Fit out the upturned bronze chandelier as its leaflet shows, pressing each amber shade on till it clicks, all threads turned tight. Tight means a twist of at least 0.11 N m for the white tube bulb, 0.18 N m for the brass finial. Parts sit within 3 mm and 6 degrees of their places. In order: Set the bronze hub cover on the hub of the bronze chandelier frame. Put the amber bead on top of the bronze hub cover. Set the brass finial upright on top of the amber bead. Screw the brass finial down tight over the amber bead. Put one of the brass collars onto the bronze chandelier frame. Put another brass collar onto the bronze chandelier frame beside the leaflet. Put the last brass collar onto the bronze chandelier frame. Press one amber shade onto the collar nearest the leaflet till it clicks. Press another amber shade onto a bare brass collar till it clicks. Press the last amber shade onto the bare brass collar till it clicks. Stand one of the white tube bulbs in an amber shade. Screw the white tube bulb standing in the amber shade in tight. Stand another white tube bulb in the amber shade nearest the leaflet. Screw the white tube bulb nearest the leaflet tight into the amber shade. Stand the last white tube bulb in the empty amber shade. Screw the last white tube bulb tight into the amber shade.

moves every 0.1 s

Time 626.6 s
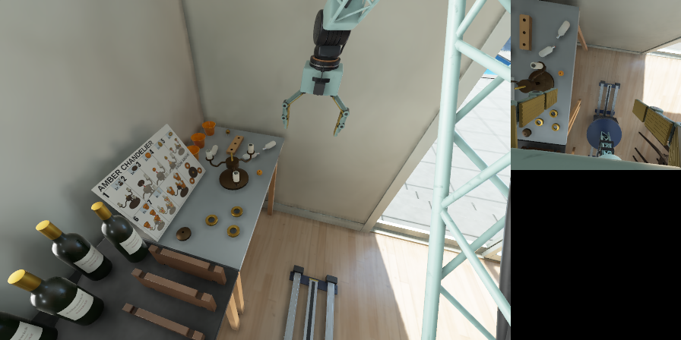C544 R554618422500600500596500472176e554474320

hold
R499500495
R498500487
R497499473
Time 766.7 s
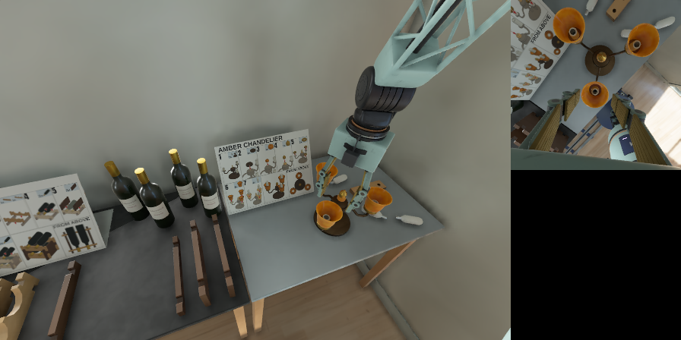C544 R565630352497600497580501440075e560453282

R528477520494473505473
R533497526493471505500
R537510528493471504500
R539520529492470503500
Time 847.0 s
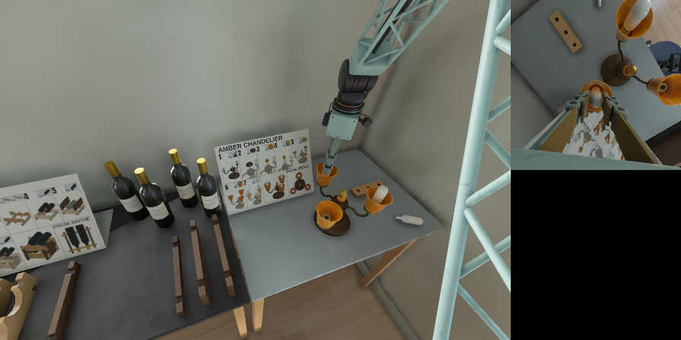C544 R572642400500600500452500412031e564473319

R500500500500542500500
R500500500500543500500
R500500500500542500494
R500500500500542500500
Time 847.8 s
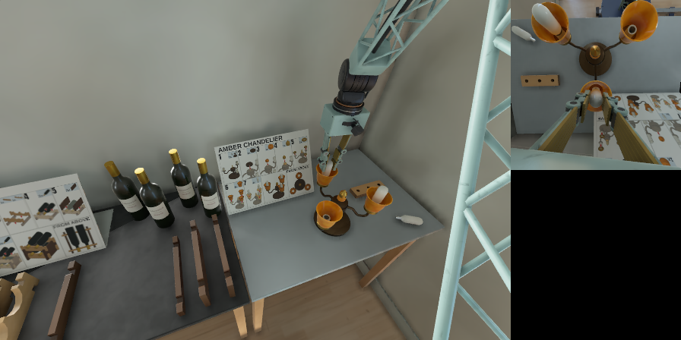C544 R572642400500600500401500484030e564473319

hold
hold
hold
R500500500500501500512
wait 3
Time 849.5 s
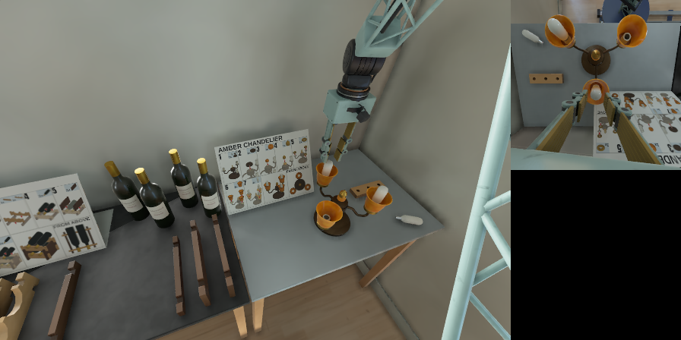C544 R572629400500600501402500480043e563468312

R503477499499481500500
R505472499499474500500
R508472498500469501500
R510478497500468500500
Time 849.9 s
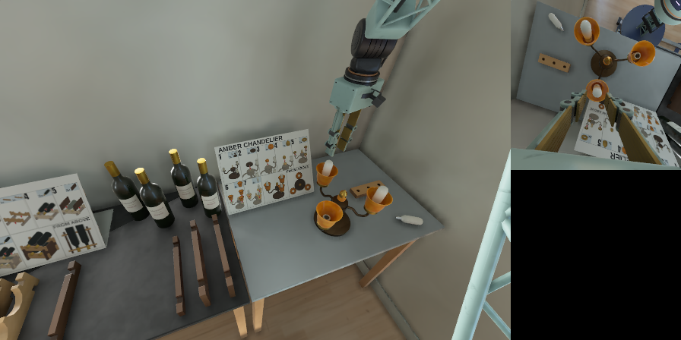C544 R575618400500600501417500444048e564464305

R514484495500468500500
R517490494499469500500
R521496494499469500500
R522501493499469500500
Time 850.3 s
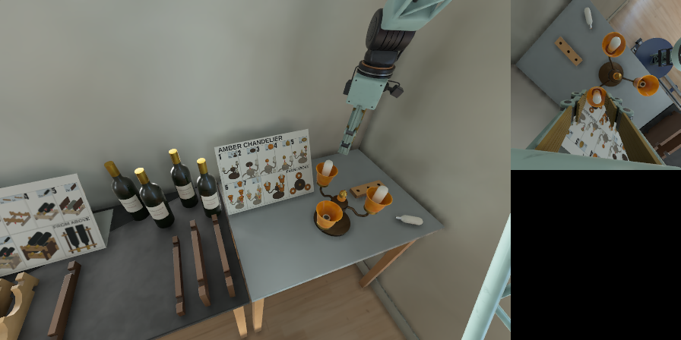C544 R582615397499600500451500413048e567462302

R525508492500468499500
R528514491500468499500
R531519490500469499500
R532524489500469499500
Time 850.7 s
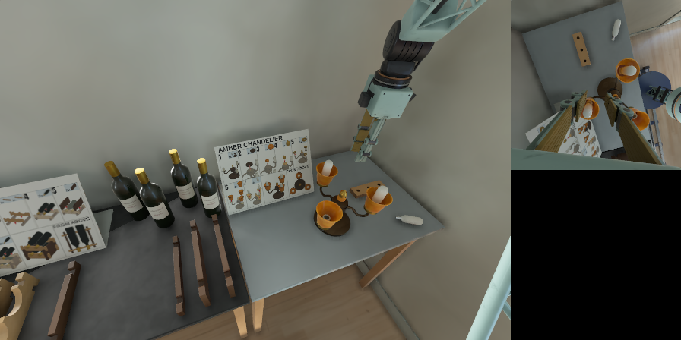C544 R594621393499600500496500400048e572463302

R534527488500468499500
R535528488500468499500
R534527488500469499500
R533526489500469499500
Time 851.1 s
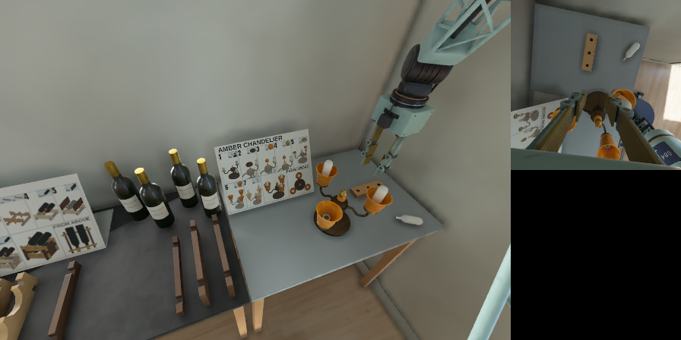C544 R609633388499600500542500409048e581467306

R533526489500469499500
R533525489500468498500
R533525489500468498500
R532524490500469498500
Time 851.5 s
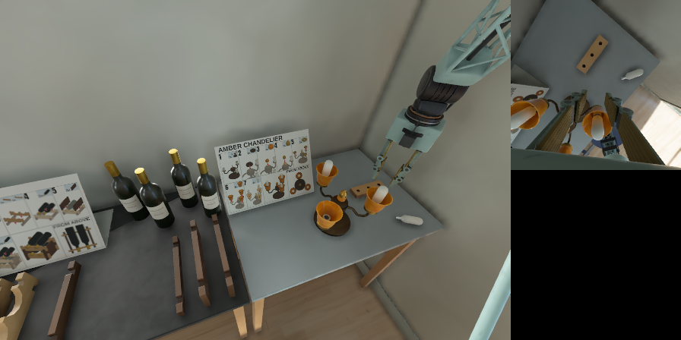C544 R623644384499600500578500438048e591472310

R532524490500469499500
R531523490500468499500
R531522491501468499500
R530522490501469499500
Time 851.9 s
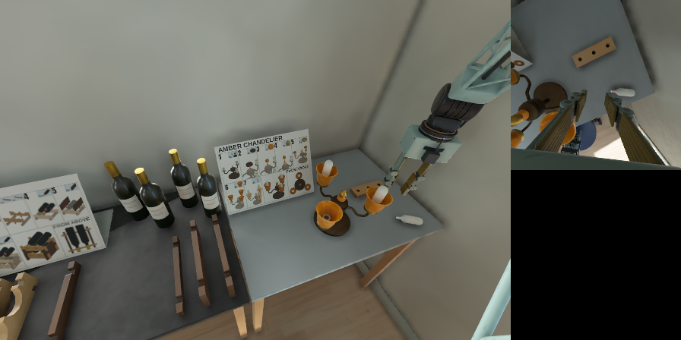C544 R636653379499600500598501480048e601477313

R531521490500469498500
R530521490500468498500
R529521491500468499500
R529521491500469499500
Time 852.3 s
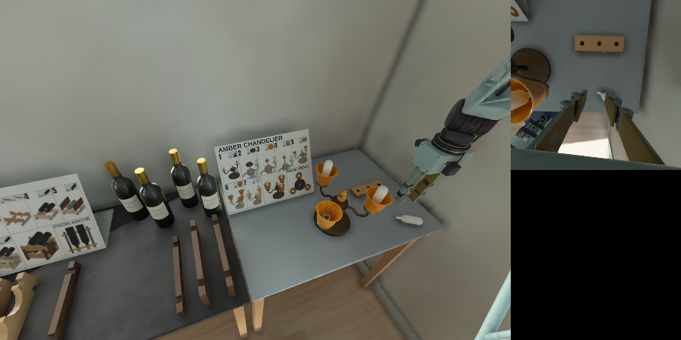C544 R648663375499600500596501526048e611483315

R528521492500469499500
R527520491501468498500
R525520492501468498500
R523519493500469499500
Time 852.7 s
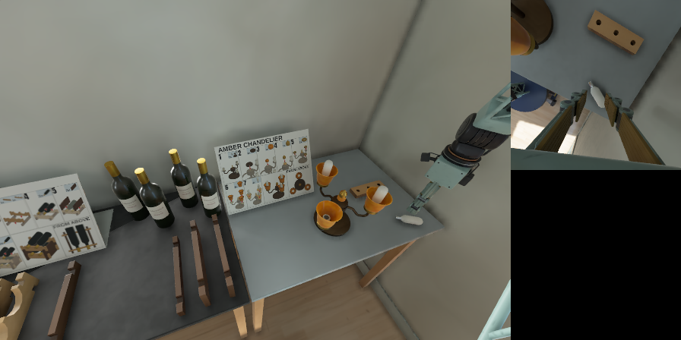C544 R660671372499600500574501567048e620489317

R521519493500469499500
R519518494501469499500
R514517495501470499500
R510515497500473499500
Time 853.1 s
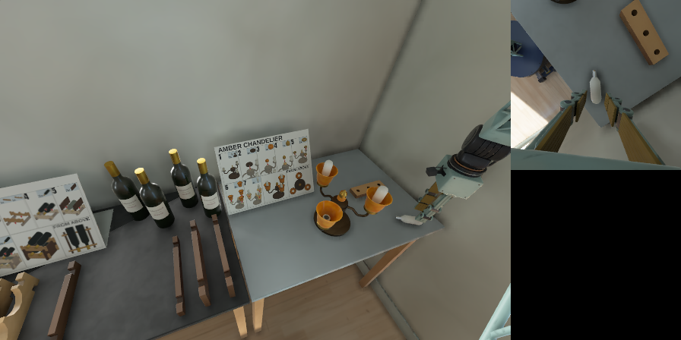C544 R667679370499600500537500593048e627495318

R506510498500480498500
R502506499500488499500
R500502500500495499500
hold
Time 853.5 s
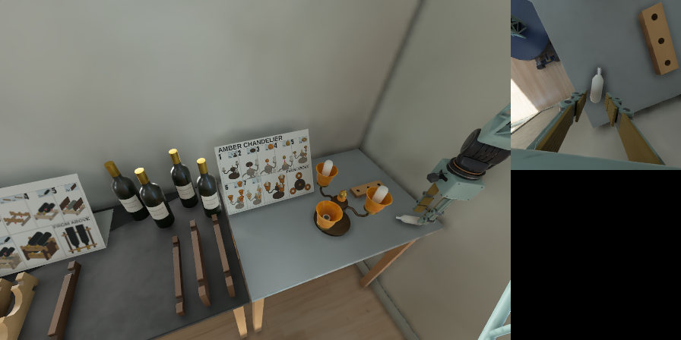C544 R668681369500600500522500598048e629497319

hold
R500500500500500500500
hold
hold
R500507500
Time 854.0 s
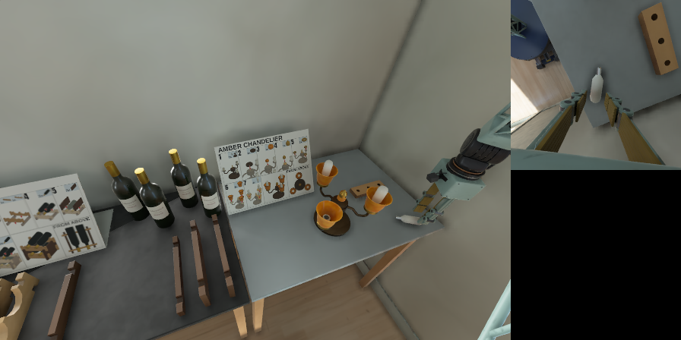C544 R668681370500600500522500598048e629497320

R500514500
R500520500
R500519500
R500516500
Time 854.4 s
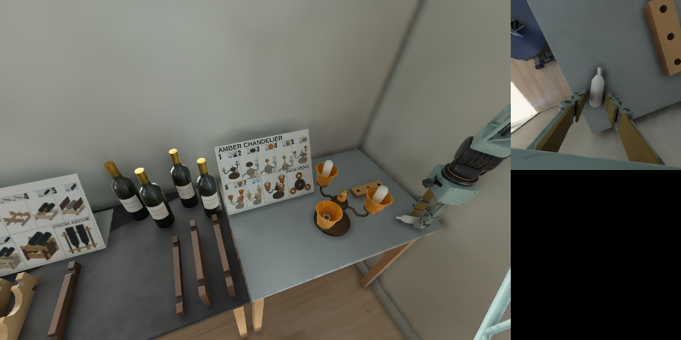C544 R668689369500600500522500598048e631502323

R500511500
R500505500
hold
hold
R499500500500500500480
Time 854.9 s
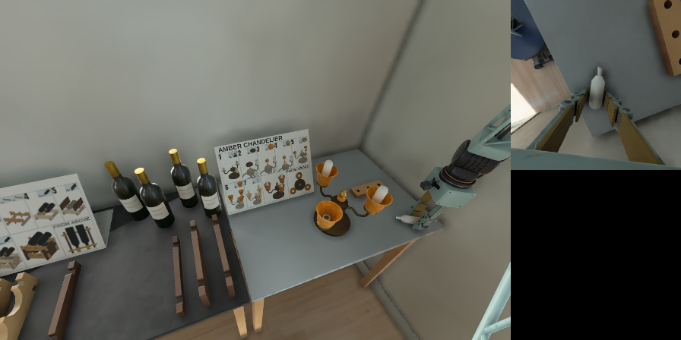C544 R668691370500600500522500598048e632504324

hold
R500500500
hold
hold
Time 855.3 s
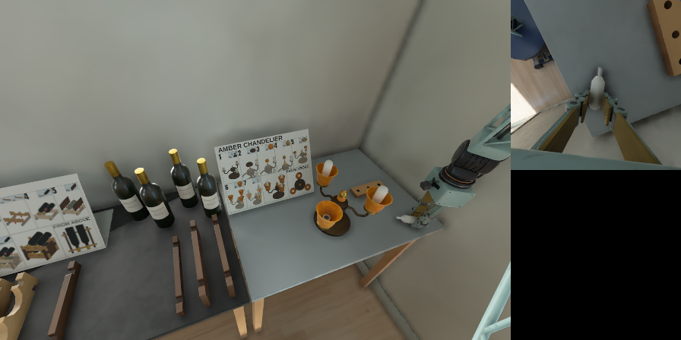C544 R668691370500600500522500598030e632504324

hold
R500500500500500500497
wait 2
R500493500
R500486500
R500479500500504498500
R500474500499508496500
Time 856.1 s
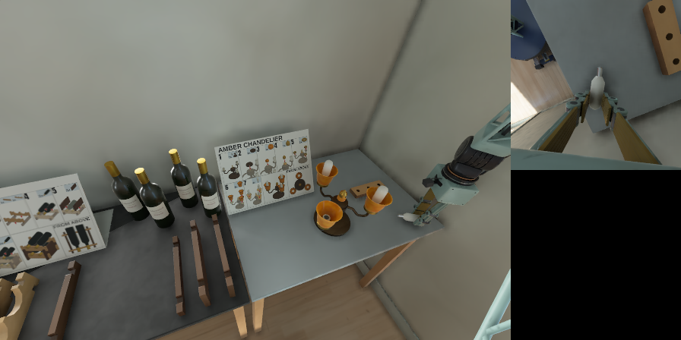C544 R668686369501600500524500597030e630500322

R499464499498513494500
R499454499497517492500
R497449498495520491500
R495448498494522491500
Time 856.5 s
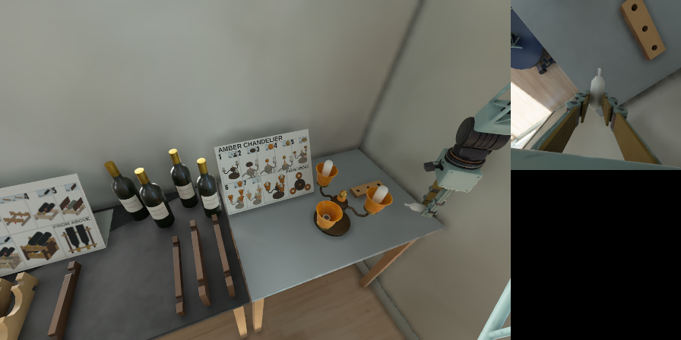C544 R667668369511599496546499589030e619488317

R493448496492523491500
R490446495491525491500
R486448494490526491500
R482451491488528491500
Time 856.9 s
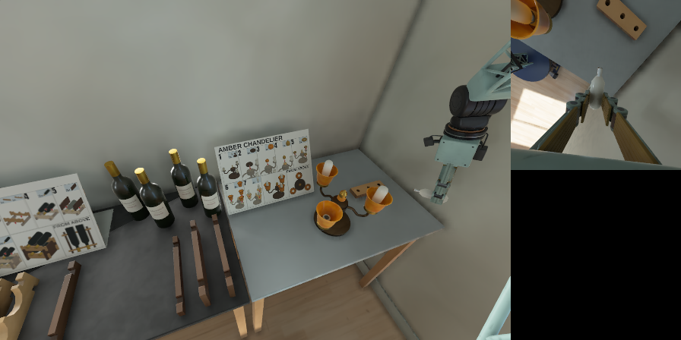C544 R663646367519596481574499567030e606479313

R477456489487529492500
R472462487485529494500
R466471483485529495500
R459481481484529497500
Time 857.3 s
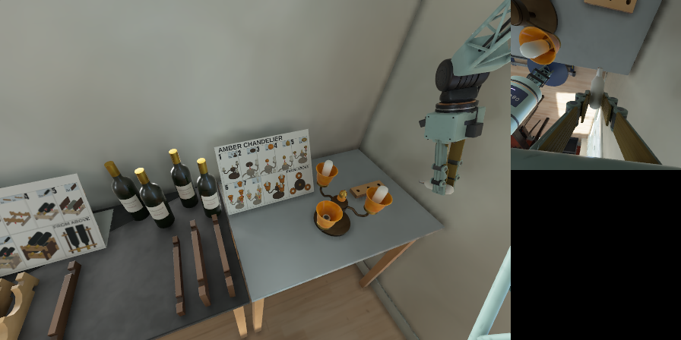C544 R652630361516589458595498532030e599478315

R453489479484529499500
R451495480483529500500
R450498481483529502500
R450499484484530504500
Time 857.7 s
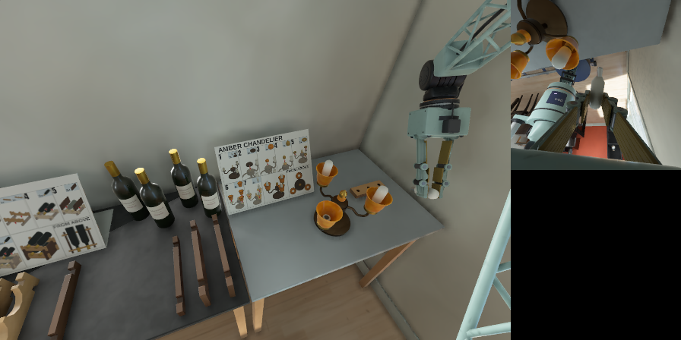C544 R632626353496578438600498492030e598483323

R452498487485530506500
R453498490486530507500
R455498493486530509500
R456498494487531510500
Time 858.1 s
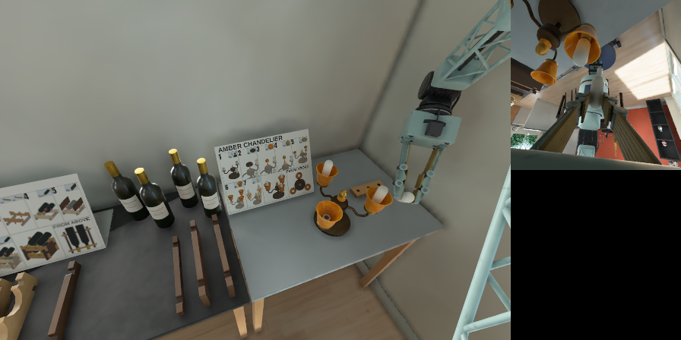C544 R612625348465565432588498452030e604490327

R457498496488531511500
R457497498489531512500
R458498500491531513500
R460498501493531513500
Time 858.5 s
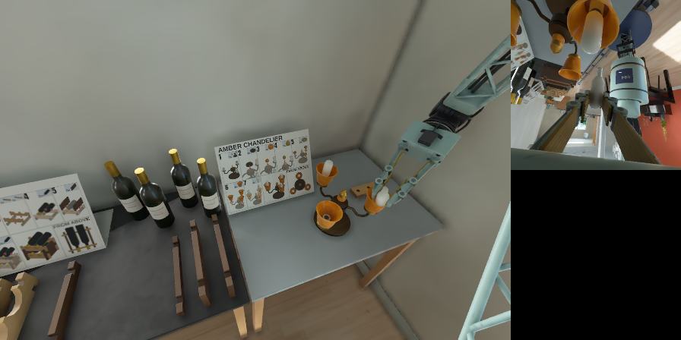C544 R594624347431548446561498421030e614494326

R462497502494531514500
R464498503495531514500
R466500503496531514500
R467500502498531514500
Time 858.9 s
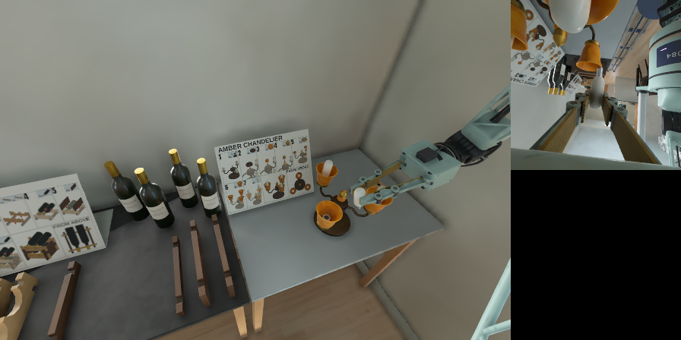C544 R578623348407529477524499403030e624495321

R471502503500531514500
R475504503501531514500
R480506502501529513500
R486507502502526512500
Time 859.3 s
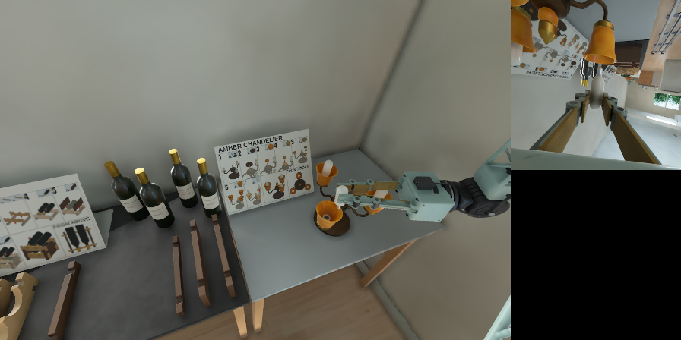C544 R567625349402510519481500402030e636500317

R492507501502520509500
R498507501502513505500
R500504501501506502500
hold
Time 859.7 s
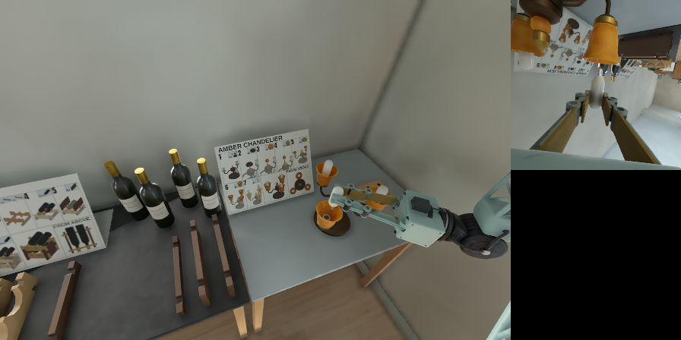C544 R565627349408499540460499408030e645510319

hold
hold
R500501500500500500500
hold
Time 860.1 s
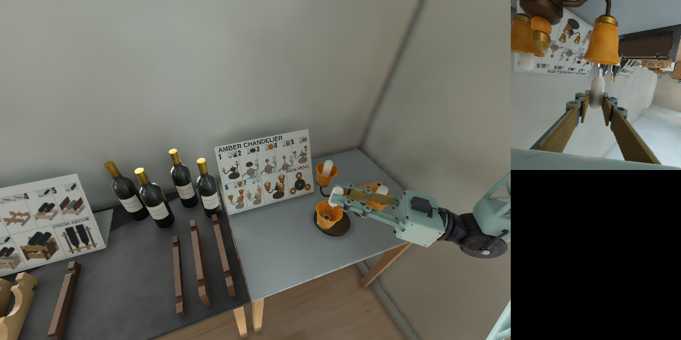C544 R565627349408500539461499408030e645509319

hold
R500505500
R500511500
R500518500
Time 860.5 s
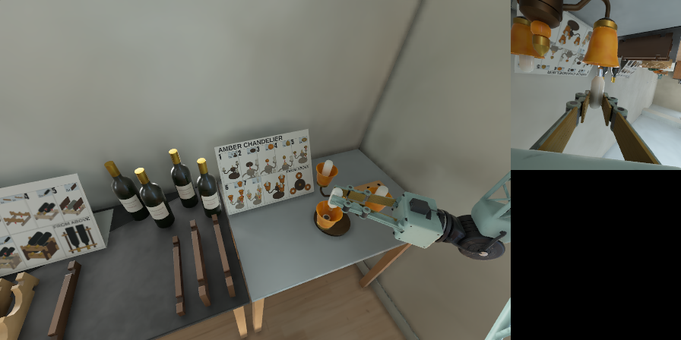C544 R565629349408500540460499408030e647512320

R499522499
R500521500
R500518500
R500513500
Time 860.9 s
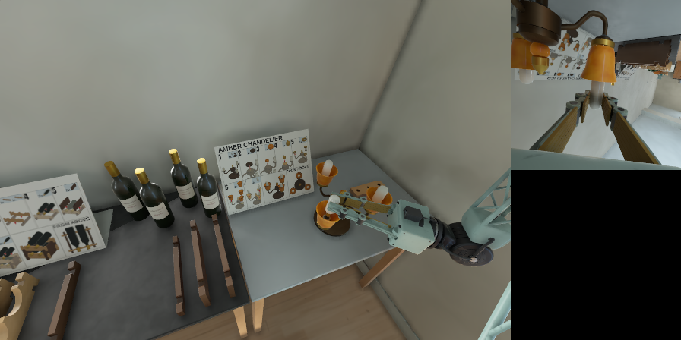C544 R565638349408499540460499408030e651521324

R500510500
R500507500
R500506500
R500506500
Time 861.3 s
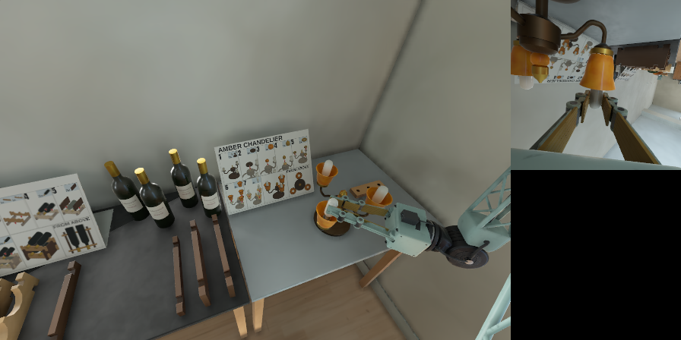C544 R565641349408499540460500408030e652525326

R500505500
R500503500499500499505
R500502500
hold
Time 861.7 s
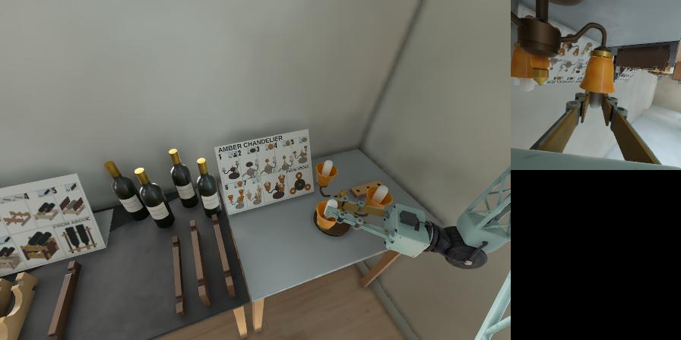C544 R565642349408499540460500408030e653526326

hold
hold
hold
R500502500500500500513
hold
